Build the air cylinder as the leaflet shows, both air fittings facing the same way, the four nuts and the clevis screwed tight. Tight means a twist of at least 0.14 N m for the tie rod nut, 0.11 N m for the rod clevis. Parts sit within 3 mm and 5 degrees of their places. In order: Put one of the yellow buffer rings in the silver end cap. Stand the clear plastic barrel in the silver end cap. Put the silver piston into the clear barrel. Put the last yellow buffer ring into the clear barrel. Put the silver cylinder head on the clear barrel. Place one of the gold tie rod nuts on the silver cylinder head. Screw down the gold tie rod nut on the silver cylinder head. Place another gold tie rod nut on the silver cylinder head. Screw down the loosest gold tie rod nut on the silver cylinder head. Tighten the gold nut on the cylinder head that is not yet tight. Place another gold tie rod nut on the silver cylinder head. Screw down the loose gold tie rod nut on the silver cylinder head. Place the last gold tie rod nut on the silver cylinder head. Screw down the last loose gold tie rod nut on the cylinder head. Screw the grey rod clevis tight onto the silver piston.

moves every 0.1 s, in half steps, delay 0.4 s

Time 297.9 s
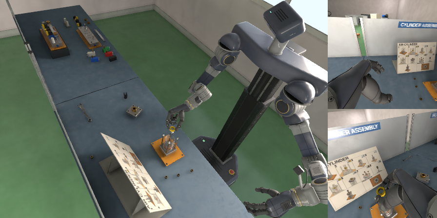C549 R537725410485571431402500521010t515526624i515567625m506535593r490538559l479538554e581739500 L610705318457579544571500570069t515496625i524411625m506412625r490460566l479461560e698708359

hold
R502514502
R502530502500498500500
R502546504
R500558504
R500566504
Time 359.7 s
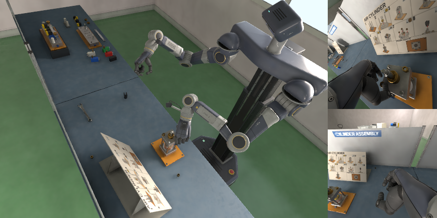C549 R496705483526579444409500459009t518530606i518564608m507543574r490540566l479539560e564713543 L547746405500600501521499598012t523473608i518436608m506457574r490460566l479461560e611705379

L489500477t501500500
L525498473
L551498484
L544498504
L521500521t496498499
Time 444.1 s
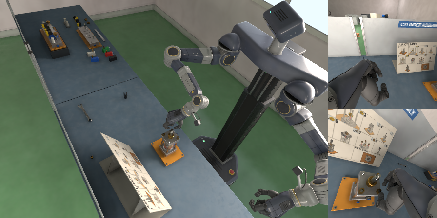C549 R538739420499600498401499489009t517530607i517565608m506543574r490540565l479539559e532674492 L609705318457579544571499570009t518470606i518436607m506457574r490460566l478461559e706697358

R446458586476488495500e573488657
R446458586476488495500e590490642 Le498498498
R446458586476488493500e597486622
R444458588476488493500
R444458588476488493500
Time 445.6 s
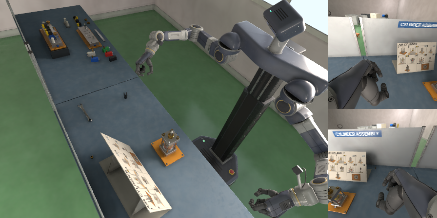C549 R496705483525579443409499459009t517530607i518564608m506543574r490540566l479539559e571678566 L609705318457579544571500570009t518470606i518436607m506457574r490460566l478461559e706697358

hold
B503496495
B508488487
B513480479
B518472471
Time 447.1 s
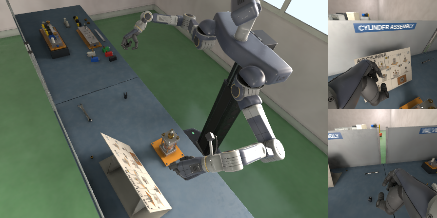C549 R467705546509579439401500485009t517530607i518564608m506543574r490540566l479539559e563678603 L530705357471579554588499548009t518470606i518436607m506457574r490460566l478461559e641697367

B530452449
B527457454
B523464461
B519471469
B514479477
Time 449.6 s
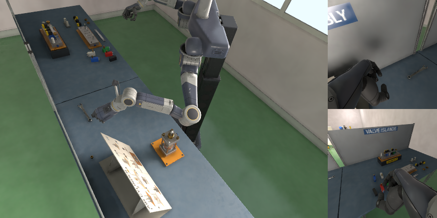C549 R458705634487579440402499520009t517530607i518564608m506543574r490540566l479539559e567678657 L444731425481593532585499552013t517473606i517433607m506457574r490460566l478461559e554700411

L473592470480458477500e407510533
L472586468483462478500e406506539
L481562460488476486500e438504529
L492536452e474500512
L498522446
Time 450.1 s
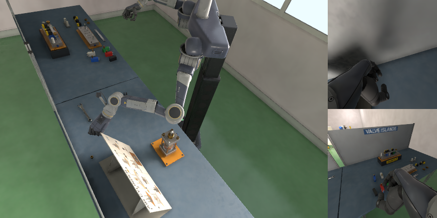C549 R458705634487579440402500520009t517530607i518564608m506543574r490540566l479539559e567678657 L436756416492599507560499580013t517473606i517433607m506457574r490460566l478461559e537704415

L498520446
L497520449
L497522449
L496522447
L497518452
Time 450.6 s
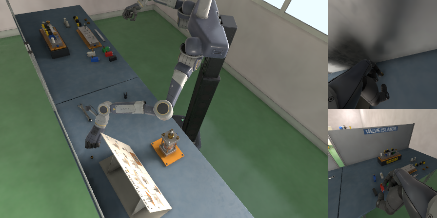C549 R458705634487579440402499520009t517530607i518564608m506543574r490540566l479539559e567678657 L432770404500600500547500588013t517473606i517433607m506457574r490460566l478461559e524704421

L500510471
L502502489
hold
hold
hold
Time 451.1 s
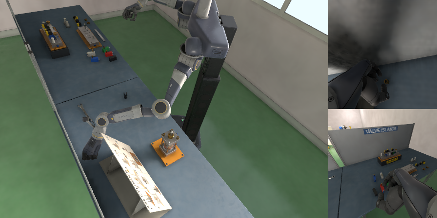C549 R457705634487579440402500520009t517530607i518564608m506543574r490540566l479539559e567678657 L431776391500600500547500588013t517473606i517433607m506457574r490460566l478461559e521704422

hold
hold
L502500499
hold
hold
L502498499
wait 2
L501514502500498500500
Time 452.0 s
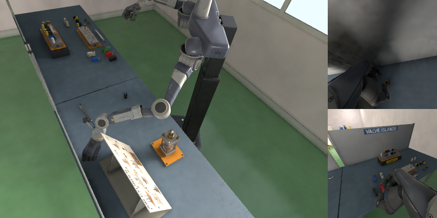C549 R458705634487579440402500520009t517530607i518564608m506543574r490540566l479539559e567678657 L431776390500600500547500588013t517473606i517433607m506457574r490460566l478461559e520704423

L502530503
L502532503
L503524501e487500506
L503512501e491496501
L503502498500500500500e497500502
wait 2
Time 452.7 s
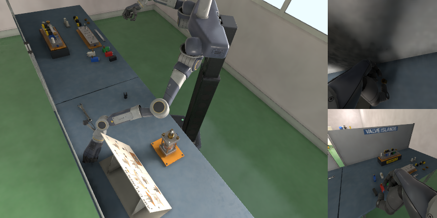C549 R458705634487579440402500520009t517530607i518564608m506543574r490540566l479539559e567678657 L431782390500600500547500588013t517473606i517433607m506457574r490460566l478461559e519706425

L500500500t500496500i500504500
L500502500t500495500
L503502501i501505500
L503502501i501505500
Li501505500
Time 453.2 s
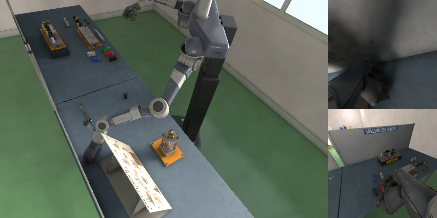C549 R458705634487579440402499520009t517530607i518564608m506543574r490540566l479539559e567678657 L431783390500600500547500588013t517473606i517433607m506457574r490460566l478461559e518706425

Lt500499500i500505500
Lt500498500i500505500
Lt500501500i500501500
L503494501t500499498i500502498m500500499
L503476501t501496497i501504497m500500497r500500497l501500497
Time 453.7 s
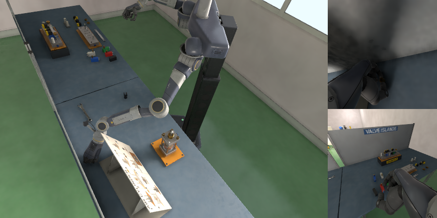C549 R458705634487579440402500520009t517530607i518564608m506543574r490540566l479539559e567678657 L431783390500600500547500588004t517468606i519440608m506457574r490460566l478461559e518706425

L502456503t501494497i501505497
L504450528m500500497r500500497
L508454555t500495499i501506498m500500497r500500497l501500498
L509458571m500500497l500500498e515496490
L511462577t500495498i501507497m500500497r500500497l500500498e509496492
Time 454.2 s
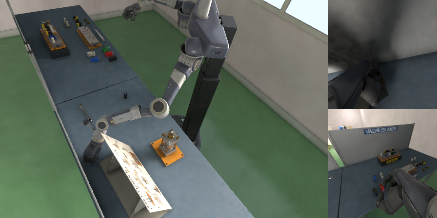C549 R457705634487579440402500520009t517530607i518564608m506543574r490540566l479539559e567678657 L431780390500600500547500589002t518467605i518442607m506457573r490460564l479461558e519706425

L513458580504504502500m500500497r500500497l500500498e514500493
L517450580505508504500e521502491
L523440578506512508500m500500497r500499498l500499498e530500487
L528434578509516513500e539500483
L531430575512520514500
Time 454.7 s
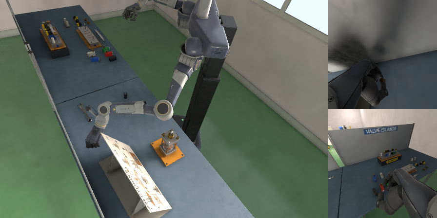C549 R458705634487579440402500520009t517530607i518564608m506543574r490540566l479539559e567678657 L433768407499600500547500588002t518466606i518442608m506457568r490460560l479461555e523705421

L531428575512522514500m500499498r500499499l500499499
L530426574512522514500
L530428574514522514500e529496490
L532428573516522513500m500499499r499499499l500499499e524490489
L530426574515522512500
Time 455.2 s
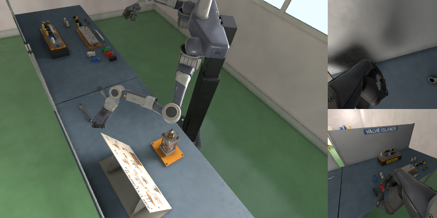C549 R458705634487579440402500520009t517530607i518564608m506543574r490540566l479539559e567678657 L439751429489599508559500581002t518466606i518442608m506457565r490459558l479460552e533705417

L529426572515522512500
L529426572515520512500r500499499
L529426572515520512500e499492496
L529428572517522511500e494488494
L529428572517522511500e488488496
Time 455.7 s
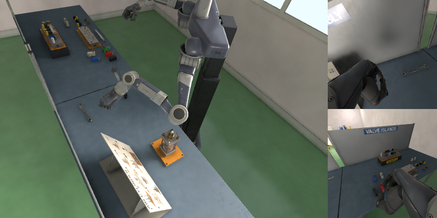C549 R458705634487579440402500520009t517530607i518564608m506543574r490540566l479539559e567678657 L447730449479595523574500567003t518466606i518442608m506455563r490458556l478458551e541704415

L527434566516520509500e482490498
L518458541511512505500e487494499
Le494498499
hold
hold
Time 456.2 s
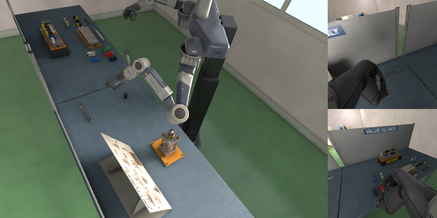C549 R458705634487579440402500520009t517530607i518564608m506543574r490540566l479539559e567678657 L454710470476588540586500551003t518466606i518442608m506455563r490457556l478458551e540702414

L502498499
hold
hold
hold
B498502503
B494508511
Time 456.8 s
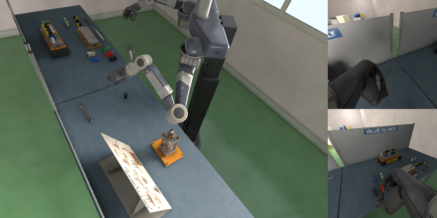C549 R458705634487579440402500520009t517530607i518564608m506543574r490540566l479539559e567678657 L455707474476587544587500549003t518466606i518442608m506455563r490457556l478458551e538701413

B487516522
L506500491501500502500 B479525534
L509498488 B472532545
B467538554
B463543561
Lt499495498i502507495 B459546567
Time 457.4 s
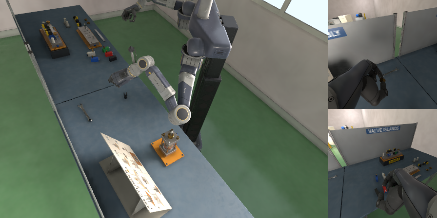C549 R456706628489578439401500517009t517530607i518564608m506543574r490540566l479539559e566678653 L459707468475587542586500552003t518466606i518442608m506455563r490457556l478458551e545701409

L501500502 B457548570
B456549571
B456548570
B458546568
B462543562
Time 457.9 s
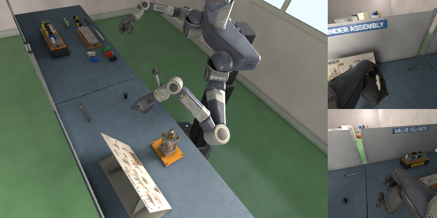C549 R458705578502579438400500496009t517530607i518564608m506543574r490540566l479539559e559678628 L495707422466587537573500568003t518466606i518442608m506455563r490457556l478458551e591701384

B466538555
B472532547
B478526537
B485518525
B492510513
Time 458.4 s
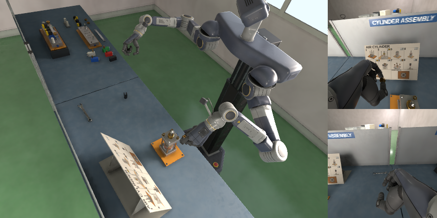C549 R473704526517579441404499472009t517530607i518564608m506543574r490540566l479539559e559678595 L545707383458586528555500584003t517466606i519442608m506455563r490457556l478458551e652701369

hold
hold
hold
hold
hold
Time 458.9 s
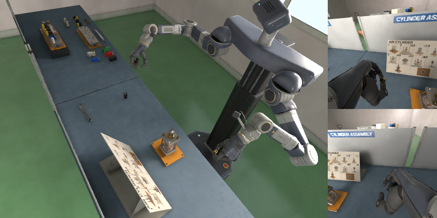C549 R488704497525579444409499458009t517530607i518564608m506543574r490540566l479539559e561678580 L580707366454586521542500591003t517466606i519442608m506455563r490457556l478458551e682701367

hold
hold
hold
hold
L469520523494520492500
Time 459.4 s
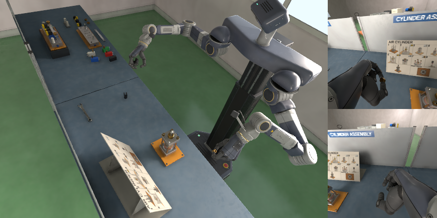C549 R486705497525579444409500459009t517530607i518564608m506543574r490540566l479539559e561678580 L579707366455587521542500591003t517466606i519442608m506455563r490457556l478458551e682701367

L436542545489540482500
L422552555485548479500e421474465
L422552555485548481500
L424552555483546483500
L425550557481546485500
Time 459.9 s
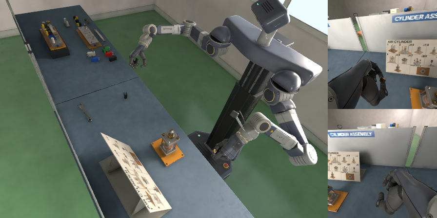C549 R487705497525579444409499459009t517530607i518564608m506543574r490540566l479539559e561678580 L577709368458588522547500588003t517466606i519442608m506455563r490457556l478458551e679701365

L427550557479548487500e406480494
L425550557478548489500e406478500
L428552555478546491500e408482508
L432552553478544493500
L444552544482536495500t501495498i500507496
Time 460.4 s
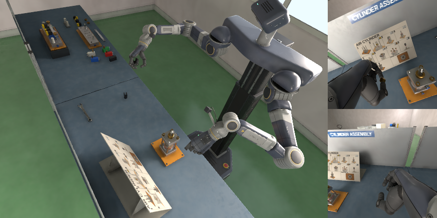C549 R486705497525579444409500459009t517530607i518564608m506543574r490540566l479539559e562678580 L556724383485597520581500559003t517466606i519442608m506455563r490457556l478458551e656696359

L461546532486526497500
L481528517492514500500
L498510506
hold
L504498498500500502500
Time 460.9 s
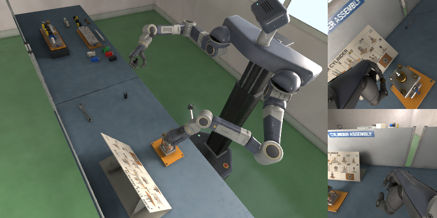C549 R486705497525579444409500459009t517530607i518564608m506543574r490540566l479539559e562678580 L537738397500600504598499521003t517466606i519442608m506455563r490457556l478458551e632692361

hold
hold
hold
hold
hold
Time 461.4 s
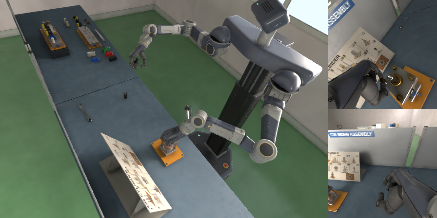C549 R487705497525579444409499459009t517530607i518564608m506543574r490540566l479539559e562678581 L534742399500600500599500515003t518466606i518443608m506455563r490457556l478458551e629693363

L504498498
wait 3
L504506498
L504514498502500502500
L504516498
L502514498500504500500
L502510500500524500500
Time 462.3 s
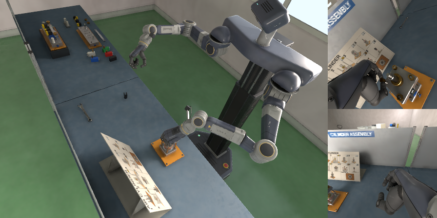C549 R487705497525579444409500459009t517530607i518564608m506543574r490540566l479539559e562678580 L534742399500600500599500515003t518466606i518443608m506455563r490457556l478458551e629693363

L502504502500548500500e508482490
L502500502500558500500
L502500502500562500500
L502500502500562500500
L502500502500558502500
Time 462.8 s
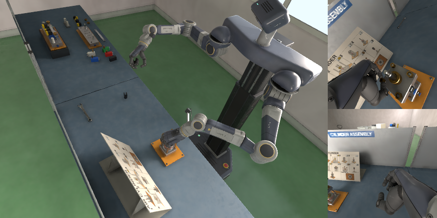C549 R487705497525579444409500459009t517530607i518564608m506543574r490540566l479539559e562678580 L534745399500600500600500507003t518466606i518443607m506455563r490457556l478458551e631694363

L502500502500536502500
L502500500500514500500
hold
hold
hold
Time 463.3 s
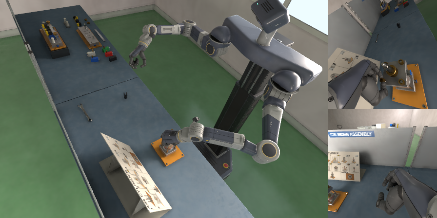C549 R487705497525579444409500459009t517530607i518564608m506543574r490540566l479539559e562678580 L534745399500600500588500453003t518466606i518443607m506455563r490457556l478458551e630692362

Lt500497499i501503498
Lt501500500i500501500
Lt500502500i500498500
Lt500503500i500497500
Lt499505501i499496500
Lt500504500
Lt499501500i499497500m500501503r500501502l500501501
Li500498500m500501506r500503503l501502505
L504498500500490502500i500498500r500502506l500501503
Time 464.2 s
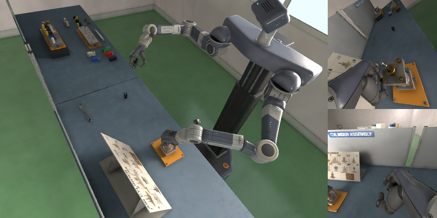C549 R487705497525579444409500459009t517530607i518564608m506543574r490540566l479539559e562678580 L534746399500600500585500448006t519468606i518441607m506455563r490457556l478458551e630693363

L504500500500472500500m500500506r500501504l501502506e508490492
L504500500500458500500m500500506r500500503
L504498500500454500500r500500502
L502498494500464500500r500500502l500500502
L499500480m500500501r500500502l500500502
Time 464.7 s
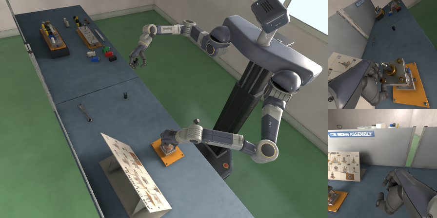C549 R487705497525579444409500459009t517530607i518564608m506543574r490540566l479539559e562678580 L534746399500600500587500450010t518471607i518437608m506456568r490460559l478460554e630693363

L505500476500496500500r500500502
L517498485m500500501r500500502
L522498507r500500502e512496495
L520500537e500500500
L502498544e484500505
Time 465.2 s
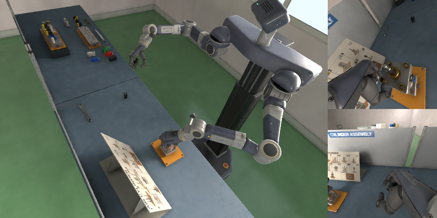C549 R487705497525579444409500459009t517530607i518564608m506543574r490540566l479539559e562678580 L534746397500600500598500479010t518471607i518436608m506456573r490460564l478461559e632691361

L478500535e463498512
L468498501e468496511
L475500465e490498504
L500500454e514500495
L526500459t495498499e535502487
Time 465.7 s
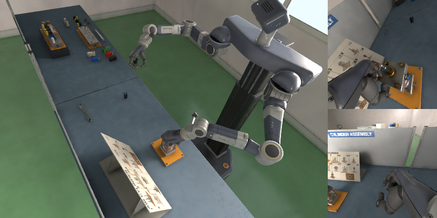C549 R487705497525579444409500459009t517530607i518564608m506543574r490540566l479539559e562678580 L536746401500600500598500480011t518471607i518434608m506456574r490460566l478461560e633691361

L532500489t494496498e532504489
L527500533t499499499e510504498
L506498546e486502505
L480498537e465500513
L468496503e470496511
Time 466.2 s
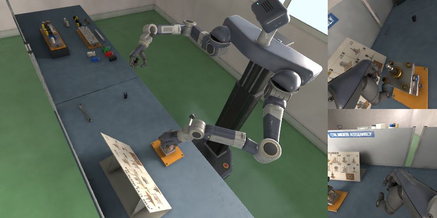C549 R487705498525579444409499459009t517530607i518564608m506543574r490540566l479539559e562678580 L534746396500600500598500480011t518471607i518436608m506456574r490460566l478461560e632690361

L475498465e488496503
L500500452e514500495
L526500455t495498500e535502487
L532502489t494497499e532502489
L527502533e508504498
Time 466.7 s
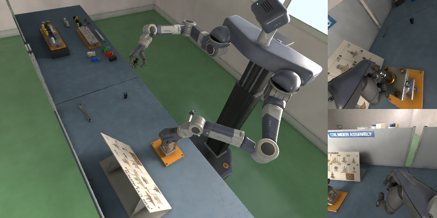C549 R487705498525579444409499459009t517530607i518564608m506543574r490540566l479539559e562678581 L532746402500600500598500480010t518471606i518436608m506456574r490460566l478461560e629690362

L506496546e486502505
L480498535t501500500e465500513
L468498503e470496511
L475498465e488496503
L500500452e514496493
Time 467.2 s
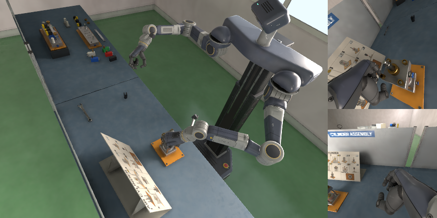C549 R486705496525579444409500458009t517530607i518564608m506543574r490540566l479539559e561678580 L536746398500600500598500480010t517470606i517434608m506456574r490460566l478461560e634691360

L526500457t495498499
L535500487t493496498
L529500533t498499499
L506498546
L480498539t501500500
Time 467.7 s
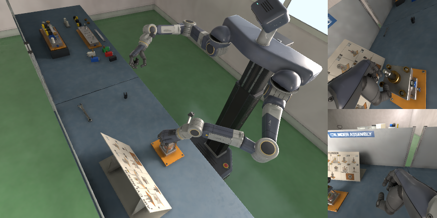C549 R487705498525579444409499459009t517530607i518564608m506543574r490540566l479539559e562678581 L532746399500600500598500480013t523473608i518436608m506456574r490460566l478461560e630690362

L468496503
L475498465
L500500454
L526500455t495498500e537498486
L535500483t493497499e533498487
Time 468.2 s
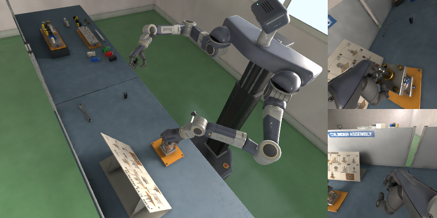C549 R487705497525579444409500459009t517530607i518564608m506543574r490540566l479539559e562678580 L535746402500600500598500480010t517470606i518435608m506456574r490460566l478461560e630691362

L527500531e510500496
L504498546t500499500
L480498539t501500500
L470498503
L477500465
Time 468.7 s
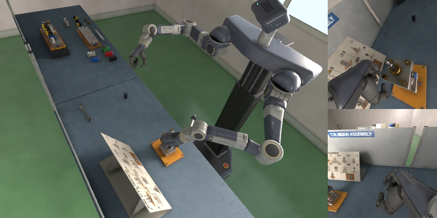C549 R487705497525579444409500459009t517530607i518564608m506543574r490540566l479539559e561678580 L536746396500600500598500480010t517470606i518436608m506456574r490460566l478461560e634691360

L500500454
L526500457t495498500
L535500485t493496499e533498487
L529500531t498499499
L504496546
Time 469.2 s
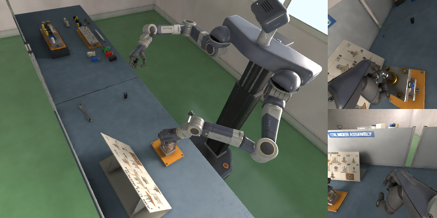C549 R487705498525579444409499459009t517530607i518564608m506543574r490540566l479539559e562678581 L532746401501600501598500479011t522472607i518436608m506456574r490460566l478461560e629691362

L478498539t501500500
L468498503
L477500465
L502500454
L526500457t495498499e533498487
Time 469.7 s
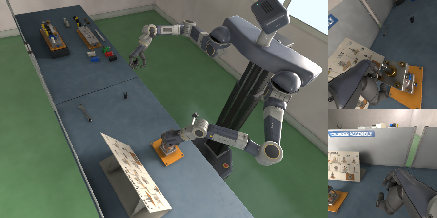C549 R486705497525579444409500459009t517530607i518564608m506543574r490540566l479539559e562678580 L536746401500600500598500480010t517470606i518434608m506456574r490460566l478461560e633691361

L533500485t493497498e533498487
L527500531t498499499e512502497
L506498546e486502505
L480498537e465498513
L468498503t501500501e470496511
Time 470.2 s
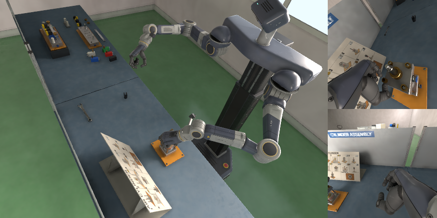C549 R487705498525579444409499459009t517530607i518564608m506543574r490540566l479539559e562678580 L534746396500600500598500480010t519471607i518436608m506456574r490460566l478461560e632691361

L475498465e488496503
L502500452e512500495
L526500457t495498499e535502487
L533500485e532504489
L529500531e512502497
